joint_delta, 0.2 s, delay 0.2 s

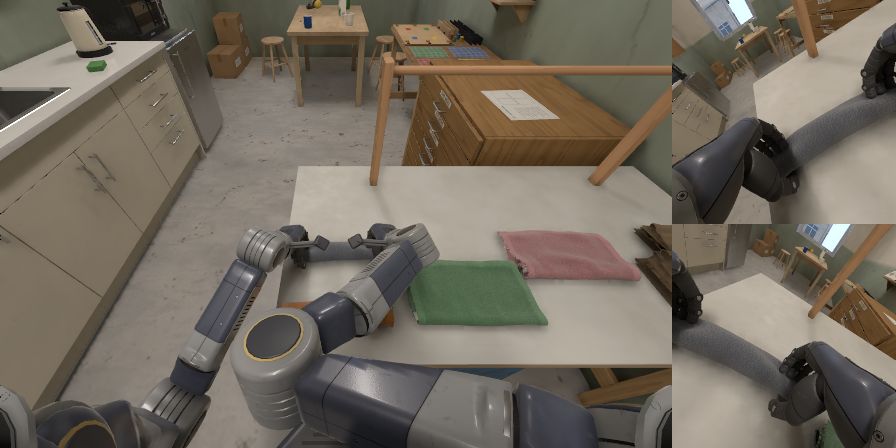R joints -64 74 108 99 -31 -54 -55, 527 -96 833, 5 15 -99, 100 0 5, 42, tips 15 18 124, 21 76 125, 4 76 125, -12 76 121, -27 78 109. L joints 25 22 -48 100 6 -74 31, 522 87 834, 6 -16 -99, -100 -1 -5, 43, tips 15 -18 124, 21 -76 125, 4 -76 125, -13 -76 121, -27 -78 109. Torso joints 556. Base. Head 0 48. Camera 112 1 1415, 67 0 -74, 0 -100 0

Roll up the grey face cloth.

R496503498508497496500499t500500500i500500500m500500500r500500500l500500500 L500500501506501493499499t500500500i500500500m500501501r500500500l500500501 B500500500 E500500
